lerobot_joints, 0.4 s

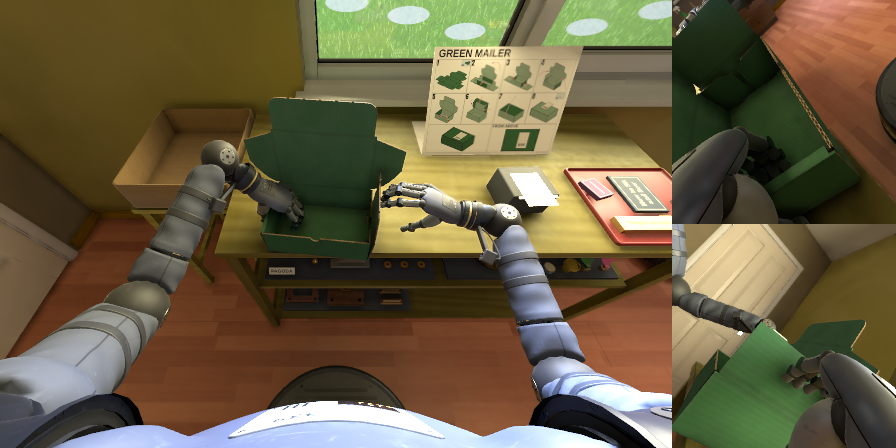R joints 13 25 -5 87 113 -73 -81, 501 -140 87, 20 77 -60, 15 59 80, 88, tips 15 -5 124, 21 98 125, 4 99 125, -13 99 121, -28 98 105. L joints 35 20 -24 82 65 -96 -68, 527 143 19, 1 4 -100, 8 100 4, 49, tips 15 -14 124, 21 -78 126, 4 -79 125, -12 -80 121, -27 -81 110. Torso joints 603. Base. Head 0 54. Camera 119 0 585, 58 0 -81, 0 -100 0
{"right_j1.pos": 12.6, "right_j2.pos": 25.0, "right_j3.pos": -4.7, "right_j4.pos": 87.1, "right_j5.pos": 113.0, "right_j6.pos": -72.9, "right_j7.pos": -81.4, "right_grip.pos": 92, "right_thumb_x.pos": 14.6, "right_thumb_y.pos": -4.8, "right_thumb_z.pos": 124.4, "right_index_x.pos": 21.0, "right_index_y.pos": 97.7, "right_index_z.pos": 125.5, "right_middle_x.pos": 3.8, "right_middle_y.pos": 98.6, "right_middle_z.pos": 124.7, "right_ring_x.pos": -12.8, "right_ring_y.pos": 98.6, "right_ring_z.pos": 121.3, "right_little_x.pos": -27.6, "right_little_y.pos": 98.4, "right_little_z.pos": 105.5, "left_j1.pos": 35.3, "left_j2.pos": 20.4, "left_j3.pos": -23.9, "left_j4.pos": 81.8, "left_j5.pos": 64.8, "left_j6.pos": -95.8, "left_j7.pos": -67.9, "left_grip.pos": 51, "left_thumb_x.pos": 15.1, "left_thumb_y.pos": -14.5, "left_thumb_z.pos": 124.4, "left_index_x.pos": 21.2, "left_index_y.pos": -78.1, "left_index_z.pos": 125.5, "left_middle_x.pos": 3.8, "left_middle_y.pos": -79.3, "left_middle_z.pos": 125.5, "left_ring_x.pos": -12.5, "left_ring_y.pos": -79.7, "left_ring_z.pos": 121.4, "left_little_x.pos": -27.0, "left_little_y.pos": -81.4, "left_little_z.pos": 109.6, "t1.pos": 603.2, "forward.pos": 0.0, "left.pos": 0.0, "turn_left.pos": 0.0, "pan.pos": 0.1, "tilt.pos": 54.4}

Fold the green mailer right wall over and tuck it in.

{"right_j1.pos": 18.5, "right_j2.pos": 20.7, "right_j3.pos": -9.2, "right_j4.pos": 80.4, "right_j5.pos": 112.0, "right_j6.pos": -75.4, "right_j7.pos": -83.7, "right_grip.pos": 92, "right_thumb_x.pos": 14.8, "right_thumb_y.pos": -5.0, "right_thumb_z.pos": 124.3, "right_index_x.pos": 21.0, "right_index_y.pos": 99.0, "right_index_z.pos": 125.3, "right_middle_x.pos": 3.8, "right_middle_y.pos": 98.7, "right_middle_z.pos": 124.7, "right_ring_x.pos": -12.7, "right_ring_y.pos": 98.1, "right_ring_z.pos": 121.2, "right_little_x.pos": -27.6, "right_little_y.pos": 98.6, "right_little_z.pos": 105.5, "left_j1.pos": 35.0, "left_j2.pos": 20.1, "left_j3.pos": -25.2, "left_j4.pos": 80.4, "left_j5.pos": 63.0, "left_j6.pos": -94.7, "left_j7.pos": -68.4, "left_grip.pos": 58, "left_thumb_x.pos": 14.2, "left_thumb_y.pos": -14.4, "left_thumb_z.pos": 124.4, "left_index_x.pos": 20.1, "left_index_y.pos": -87.4, "left_index_z.pos": 126.3, "left_middle_x.pos": 3.8, "left_middle_y.pos": -81.9, "left_middle_z.pos": 126.9, "left_ring_x.pos": -12.4, "left_ring_y.pos": -80.0, "left_ring_z.pos": 121.2, "left_little_x.pos": -27.1, "left_little_y.pos": -81.6, "left_little_z.pos": 109.6, "t1.pos": 602.2, "forward.pos": 0.1, "left.pos": 0.0, "turn_left.pos": 0.0, "pan.pos": 0.1, "tilt.pos": 54.4}
